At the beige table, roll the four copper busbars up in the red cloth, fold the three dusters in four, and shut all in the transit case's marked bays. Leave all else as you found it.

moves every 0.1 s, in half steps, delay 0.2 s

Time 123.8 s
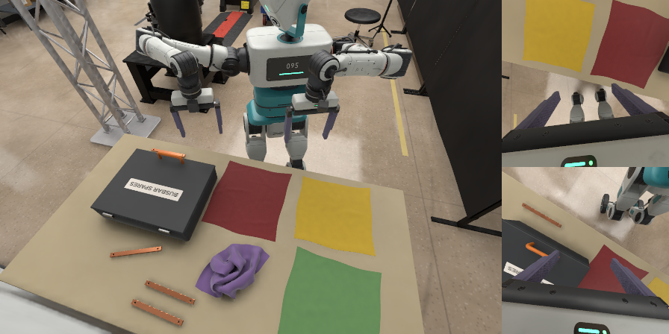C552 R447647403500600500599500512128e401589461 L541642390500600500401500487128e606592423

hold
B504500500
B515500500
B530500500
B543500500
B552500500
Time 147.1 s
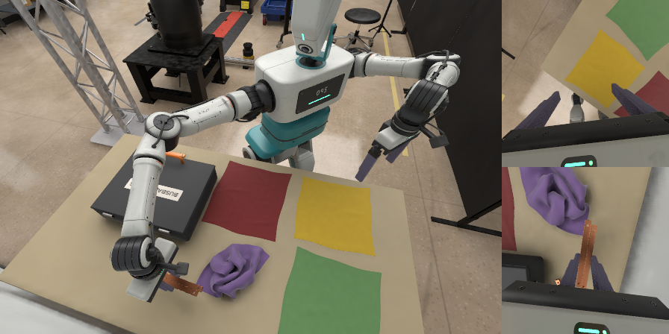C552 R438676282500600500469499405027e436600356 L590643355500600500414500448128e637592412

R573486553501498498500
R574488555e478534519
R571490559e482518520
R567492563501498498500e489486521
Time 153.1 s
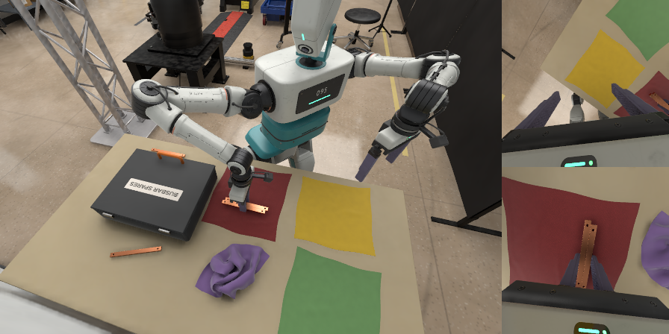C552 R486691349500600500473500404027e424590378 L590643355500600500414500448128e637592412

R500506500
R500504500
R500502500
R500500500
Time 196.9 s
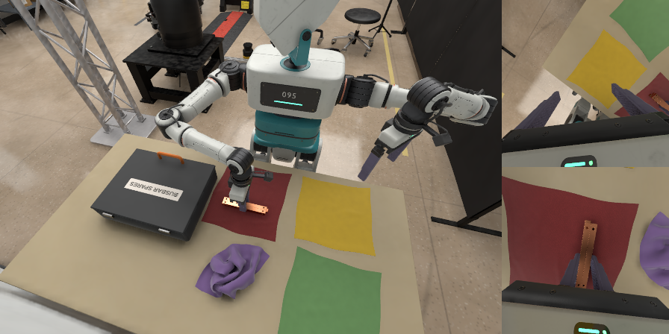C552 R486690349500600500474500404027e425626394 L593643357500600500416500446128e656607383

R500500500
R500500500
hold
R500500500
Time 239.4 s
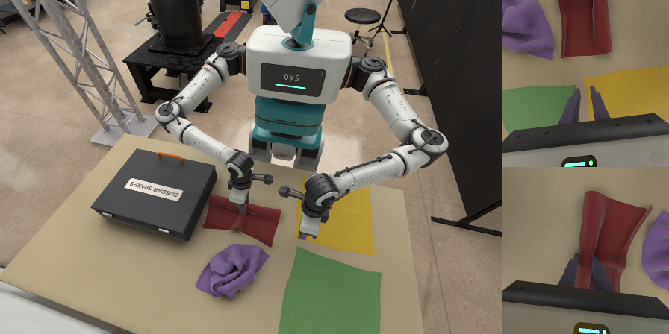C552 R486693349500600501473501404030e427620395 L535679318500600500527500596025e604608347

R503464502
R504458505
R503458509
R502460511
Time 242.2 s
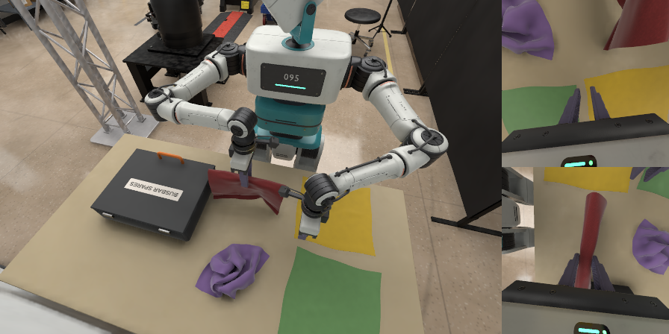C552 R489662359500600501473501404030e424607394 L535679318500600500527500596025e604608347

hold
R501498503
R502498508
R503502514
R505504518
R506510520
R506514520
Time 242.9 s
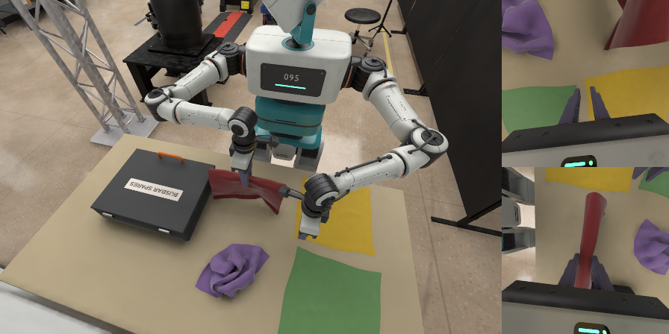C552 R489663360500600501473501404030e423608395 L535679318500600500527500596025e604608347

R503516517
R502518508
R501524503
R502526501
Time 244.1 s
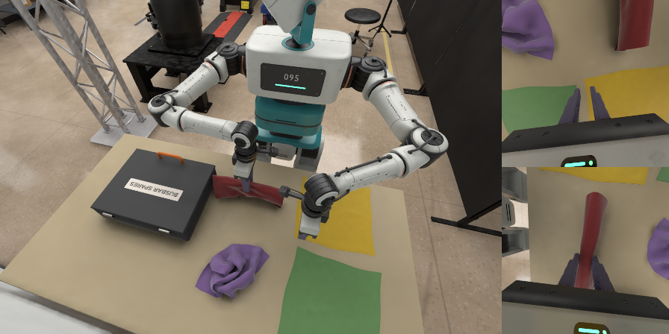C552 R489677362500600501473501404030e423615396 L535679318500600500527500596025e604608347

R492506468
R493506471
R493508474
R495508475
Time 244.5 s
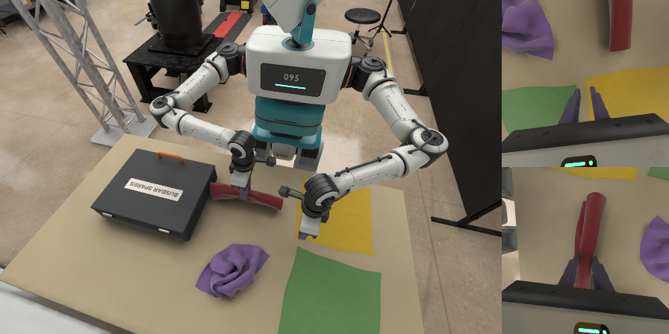C552 R487680355500600501473501404030e424615395 L535679318500600500527500596025e604608347

R495510475
R493510474
R493510474
R494508477
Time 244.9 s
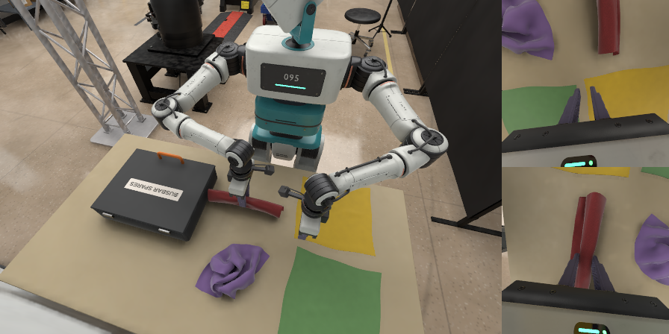C552 R486682349500600501473501404030e426616394 L535679318500600500527500596025e604608347

R494510477
R494510477
R494510477
R495510478
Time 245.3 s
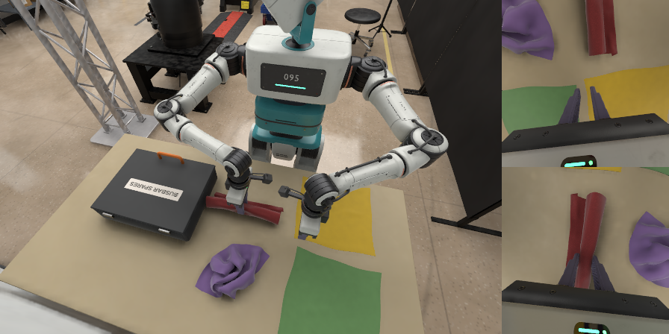C552 R484686344500600501473501404030e428617393 L535679318500600500527500596025e604608347

R496508481
R495504485
R498502489
R499500494
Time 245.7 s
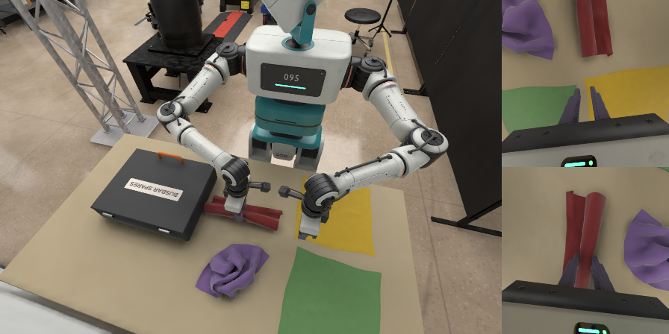C552 R483689339500600501473501404030e430618392 L535679318500600500527500596025e604608347

hold
hold
hold
hold
hold
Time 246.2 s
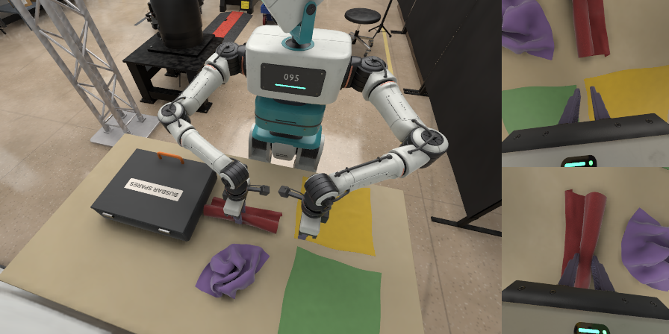C552 R482690337500600501473501404030e431619391 L535679318500600500527500596025e604608347

R501498498
R501500498
R500504500
R500506500
R500506500
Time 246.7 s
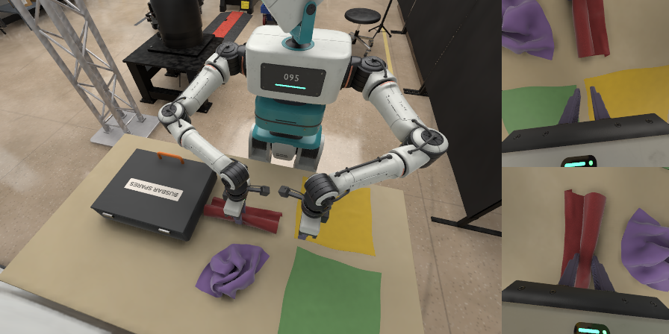C552 R482690337500600501473501404030e431619391 L535679318500600500527500596025e604608347

R500504500
R500496500
hold
hold
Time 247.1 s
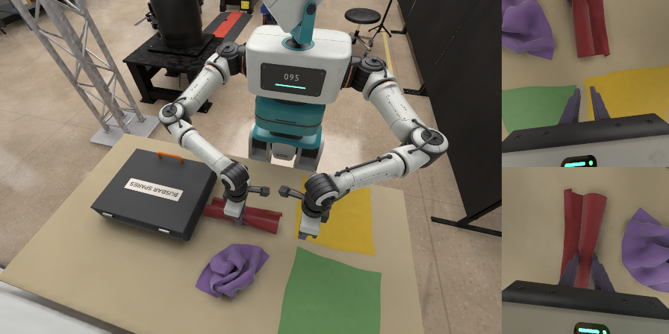C552 R482691337500600501473501404030e431619391 L535679318500600500527500596025e604608347

hold
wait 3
R500498500
R500500500
hold
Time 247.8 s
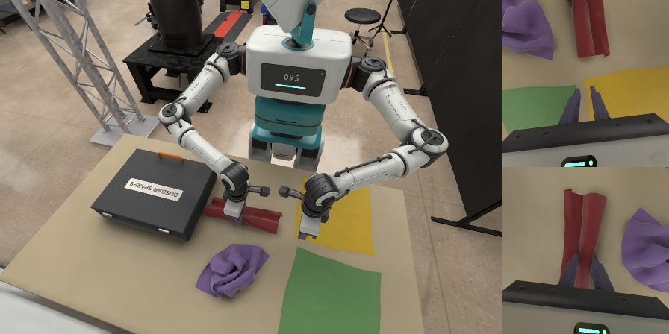C552 R482691337500600501473501404030e431619391 L535679318500600500527500596025e604608347

R499500502
hold
R500500500
hold
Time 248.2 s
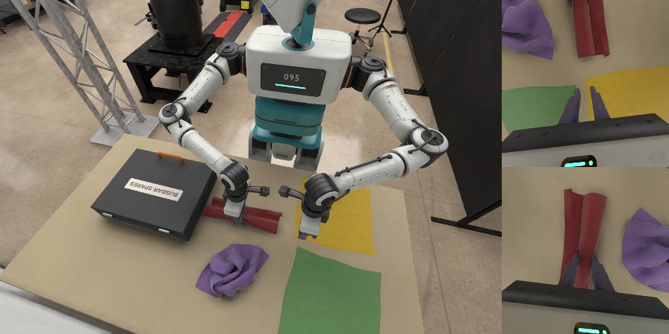C552 R482691337500600501473501404030e431619391 L535679318500600500527500596025e604608347

hold
hold
R500502500
hold
R500504500
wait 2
R499506502500500500510
R499504502500500500514
hold
R498498499
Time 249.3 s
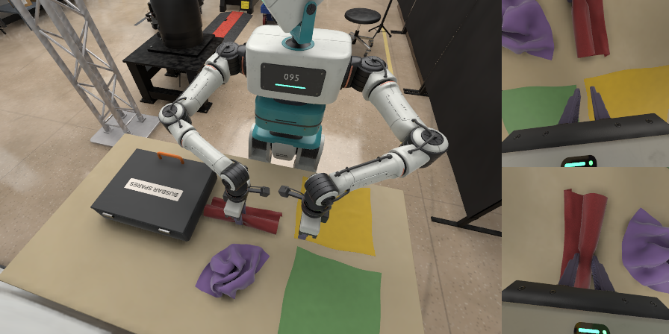C552 R483691337500600501474501404030e431619391 L535679318500600500527500596025e604608347

hold
hold
hold
hold
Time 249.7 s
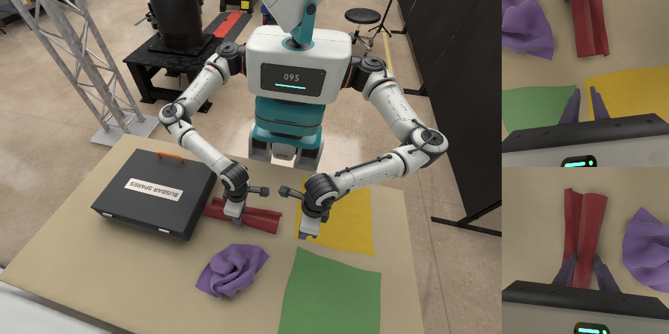C552 R482692337500600501473501404044e431619391 L535679318500600500527500596025e604608347

R500494500
R500484500499500502504
R500472500
R499460502
R495446504498500499500
R489436510
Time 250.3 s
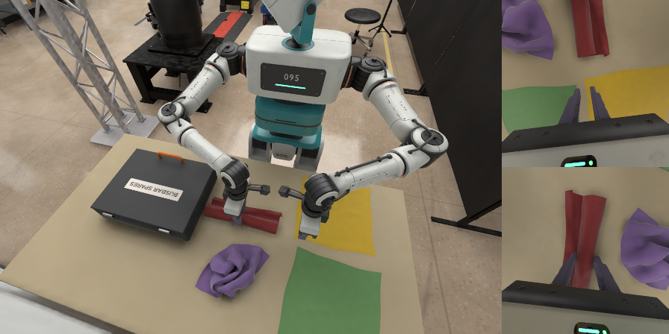C552 R482688337499600500473500404048e431618391 L535679318500600500527500596025e604608347

R480434520
R471438529
R466444530
R463452531
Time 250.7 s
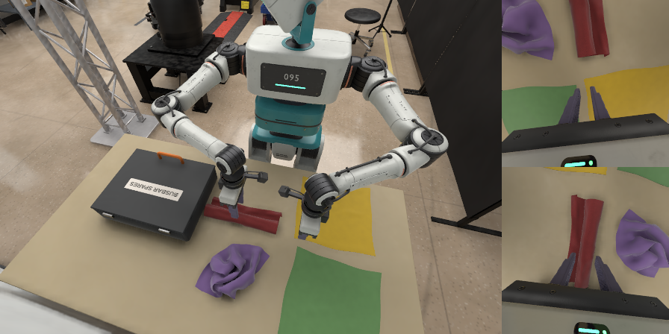C552 R480675339500600499473499404048e427612393 L535679318500600500527500596025e604608347

R458458532
R453462536502500501497
R449466538
R447472537503500499496
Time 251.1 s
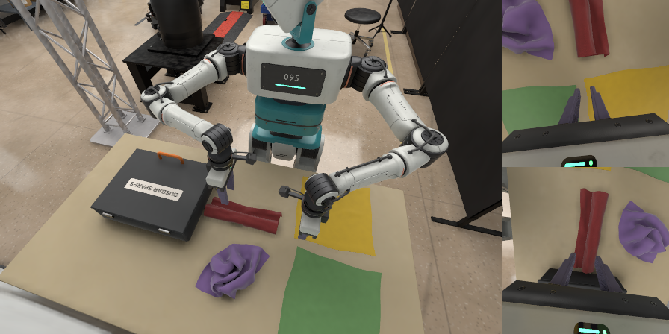C552 R472664347500600499473499404048e418607399 L535679318500600500527500596025e604608347

R450480532
R458486528
R471492519
R483496511
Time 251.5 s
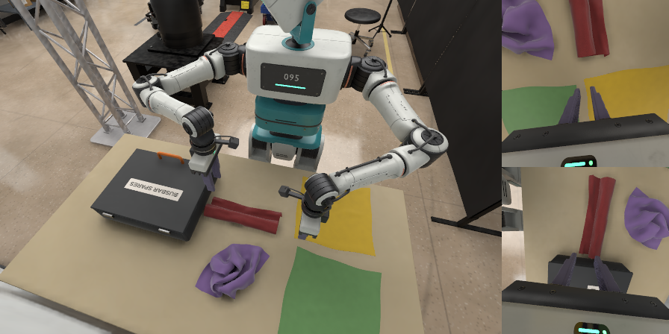C552 R460657355500600499473499404044e410605409 L535679318500600500527500596025e604608347

R492498505
hold
hold
R499500502
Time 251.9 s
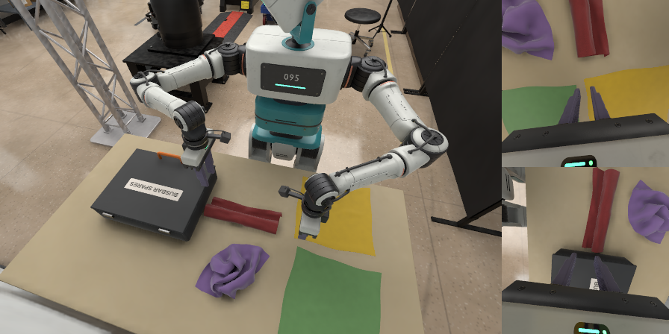C552 R456656358500600500474500404044e408604413 L535679318500600500527500596025e604608347

R497500505500502500500 L503500499 B501500503
R495500508 L507500500500498500500 B502500508
R495502508500502500500 L514500500500496500500 B502500513
R495502511 L516500501 B503500515
R494500513500502500500 L512500500500498500500 B503500514
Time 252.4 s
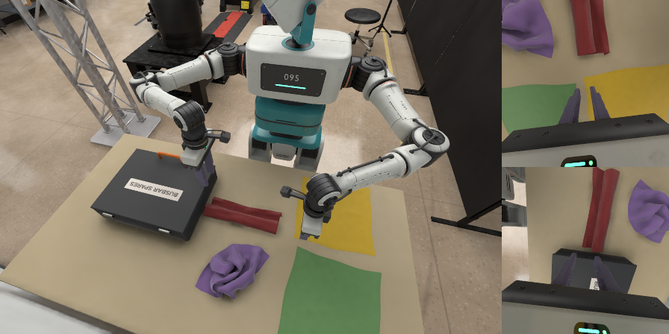C552 R456656357500600500474500404044e407604413 L537679318500600500525500597025e606608348

R491500511500504500500 L503500499 B502500510
R488500511500504500500 L493500500500502500500
R487498513500504500500 L486500500500504500500 B500500501
R488500511500504500500 L486500500 B500500502
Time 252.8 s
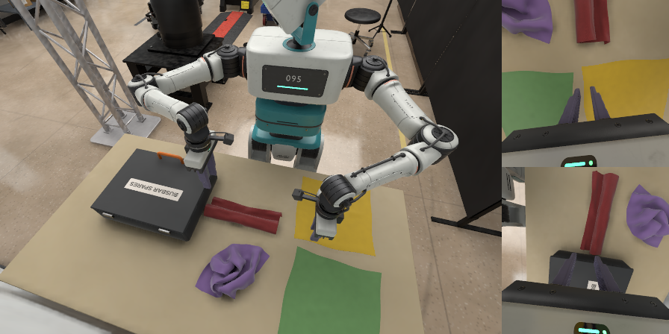C552 R458656355500600500476500403044e407604409 L544679317500600500519500598025e612608350

R492500509 B501500504
R496500507500502500500 L501500498 B501500505
R496500507 L504500501 B502500506
R493500510500502500500 L504500501 B502500508
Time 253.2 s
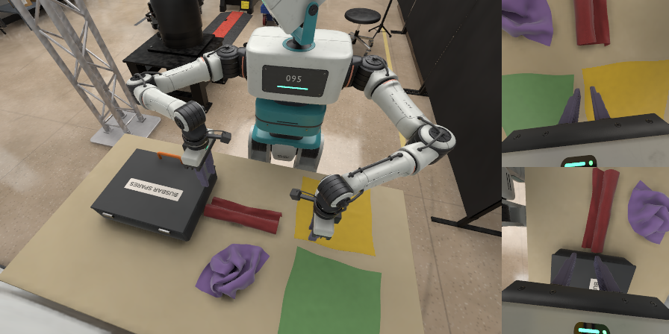C552 R456656357500600499474499403044e405604411 L543679317500600500520500598025e610609350

R493500510 L504500501500498500500 B502500509
R492500512502502501500 L507500500 B502500510
R490500515502504501500 B502500512
R487500516500504500500 L504500501 B502500513
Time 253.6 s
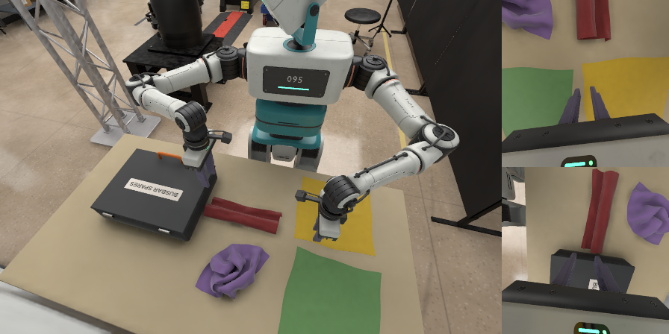C552 R457656357500600499475499403044e405604409 L547679317500600500517500598025e613609351

R486500517500504500500 L506500502500498500500 B503500514
R485500519500506500500 B503500514
R484502521500506500500 L503502499 B503500515
R483500522500506500500 L503500499 B503500516
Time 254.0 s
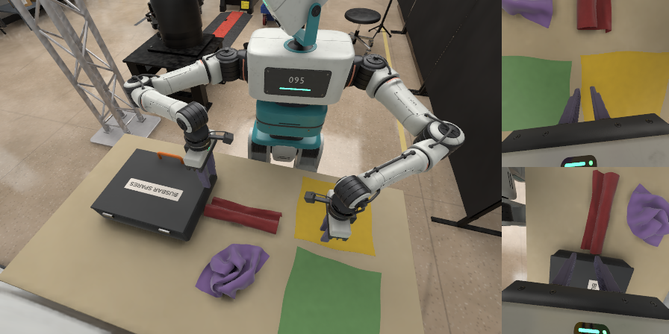C552 R458656356500600499476499403044e404604407 L553679316500600500513500599025e618609354

R481500521500506500500 L504500501 B504500517
R481500521500506500500 B504500517
R480500523500506500500 L502500501 B504500517
R481500526502506501500 B503500517
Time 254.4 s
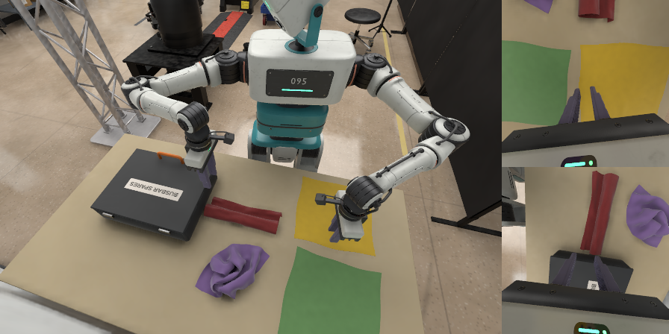C552 R458656356500600499476499403044e403604405 L560679316500600500507500600025e623609357

R481500526502506501500 B503500517
R479500525500506500500 B503500517
R479500525500508500500 B504500517
R479500525500508500500 B504500517
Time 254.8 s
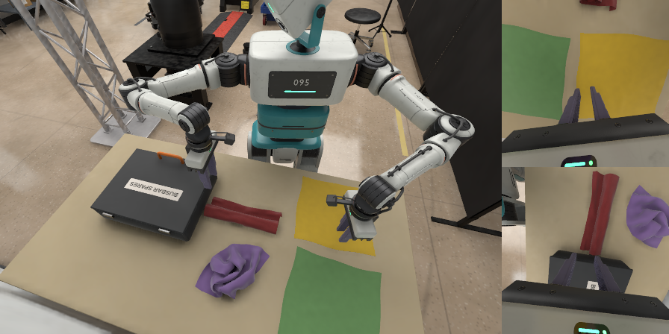C552 R459656355499600499477499403044e402604403 L567679316500600500502500600025e628609360

R480500523501506498500 B503500516
R480500523503506499500 L498500499 B503500515
R480500523502506501500 B503500514
R481500521500506500500 L497500498 B503500513
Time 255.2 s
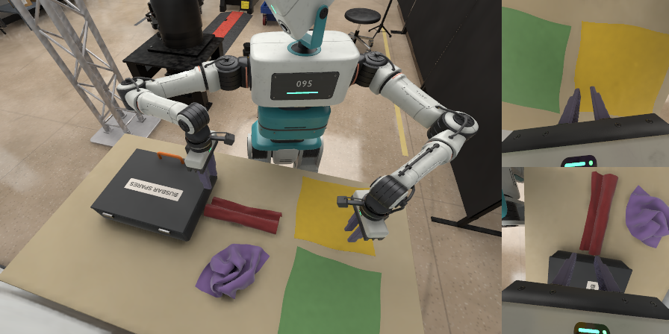C552 R459656355500600499476499403044e401603402 L573679316500600500497500600025e632609364

R482500520500506500500 B503500513
R482500520500506500500 L497500501 B502500512
R486500517 L496500499 B502500510
R487500516500504500500 L494500498500502500500 B502501509
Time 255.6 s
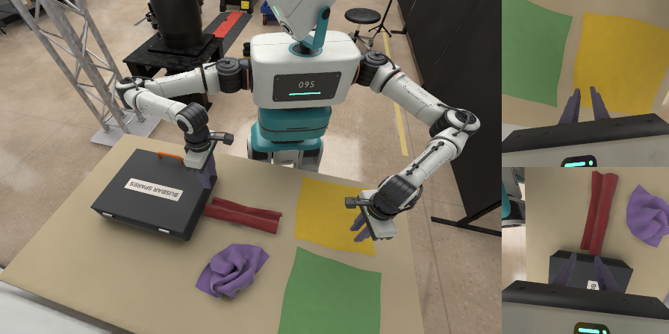C552 R458656355500600499476499403044e401602402 L578679316500600500493500600025e635609366

R487500513500504500500 L495500497 B502500508
R490500512500504500500 L497502498 B501500506
R490500512 L494500498 B501500505
R492500509500502500500 L494500498500502500500 B501500504
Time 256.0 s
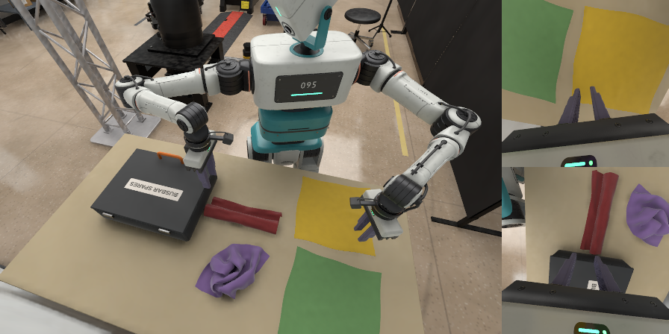C552 R458656356500600499475499403044e400601403 L581679317500600500491500600025e636609368

R494500506502502501500 L495500497
R495500504502502501500 L494500498
R495500504500502500500 L494500498500502500500
R496500502 L496500499
